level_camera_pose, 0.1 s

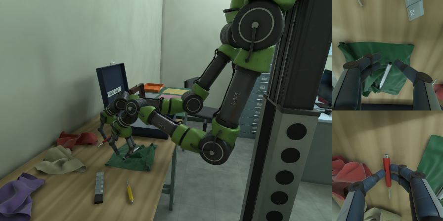R -290 494 1003, -9 100 3, 96 9 -26, 9, tips 0 -13 145, 12 13 147, -12 12 147. L -173 476 819, 1 100 4, -97 0 23, 28, tips 0 23 146, 12 -22 146, -12 -22 146. Base. Camera 1356, 1 31 95, 100 -5 0
R428624501491600503596509474009t500500500i500500500m500500500 L457619455501600504403500523028t500500500i500500500m500500500 B500500500

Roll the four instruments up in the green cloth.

R425627502490599502597510476000t500514494i500489496m500489496 L459620466502600504405500532028
